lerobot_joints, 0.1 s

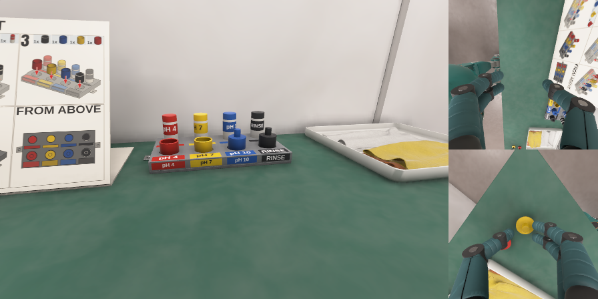R joints 64 117 -81 82 -58 61 20, 312 -679 862, -1 0 -100, -71 70 1, 29, tips 0 -24 145, 12 23 146, -12 22 147. L joints 129 87 -66 114 -55 110 64, 369 249 1152, 0 1 -100, 100 -1 0, 64, tips 0 41 145, 12 -40 147, -12 -40 147. Torso joints 425. Base. Head -12 20. Camera 193 -19 998, 92 -20 -34, -21 -98 0
{"right_j1.pos": 63.8, "right_j2.pos": 117.1, "right_j3.pos": -81.3, "right_j4.pos": 82.4, "right_j5.pos": -58.1, "right_j6.pos": 61.0, "right_j7.pos": 19.8, "right_grip.pos": 23, "right_thumb_x.pos": 0.0, "right_thumb_y.pos": -23.7, "right_thumb_z.pos": 144.9, "right_index_x.pos": 11.5, "right_index_y.pos": 22.6, "right_index_z.pos": 146.4, "right_middle_x.pos": -11.5, "right_middle_y.pos": 22.2, "right_middle_z.pos": 146.6, "left_j1.pos": 128.9, "left_j2.pos": 86.6, "left_j3.pos": -65.9, "left_j4.pos": 114.0, "left_j5.pos": -55.1, "left_j6.pos": 110.0, "left_j7.pos": 63.5, "left_grip.pos": 51, "left_thumb_x.pos": 0.0, "left_thumb_y.pos": 41.1, "left_thumb_z.pos": 145.4, "left_index_x.pos": 11.5, "left_index_y.pos": -40.1, "left_index_z.pos": 146.7, "left_middle_x.pos": -11.5, "left_middle_y.pos": -40.1, "left_middle_z.pos": 146.7, "t1.pos": 424.6, "forward.pos": 0.0, "left.pos": 0.0, "turn_left.pos": 0.0, "pan.pos": -12.0, "tilt.pos": 20.1}

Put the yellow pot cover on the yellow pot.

{"right_j1.pos": 63.4, "right_j2.pos": 116.5, "right_j3.pos": -81.7, "right_j4.pos": 82.3, "right_j5.pos": -58.0, "right_j6.pos": 60.0, "right_j7.pos": 19.7, "right_grip.pos": 20, "right_thumb_x.pos": 0.0, "right_thumb_y.pos": -20.7, "right_thumb_z.pos": 143.9, "right_index_x.pos": 11.5, "right_index_y.pos": 19.6, "right_index_z.pos": 145.4, "right_middle_x.pos": -11.5, "right_middle_y.pos": 19.2, "right_middle_z.pos": 145.6, "left_j1.pos": 128.9, "left_j2.pos": 86.6, "left_j3.pos": -65.9, "left_j4.pos": 114.0, "left_j5.pos": -55.1, "left_j6.pos": 110.0, "left_j7.pos": 63.5, "left_grip.pos": 51, "left_thumb_x.pos": 0.0, "left_thumb_y.pos": 41.3, "left_thumb_z.pos": 145.4, "left_index_x.pos": 11.5, "left_index_y.pos": -40.5, "left_index_z.pos": 146.9, "left_middle_x.pos": -11.5, "left_middle_y.pos": -40.6, "left_middle_z.pos": 147.0, "t1.pos": 424.5, "forward.pos": 0.0, "left.pos": -0.1, "turn_left.pos": 0.0, "pan.pos": -12.0, "tilt.pos": 20.1}
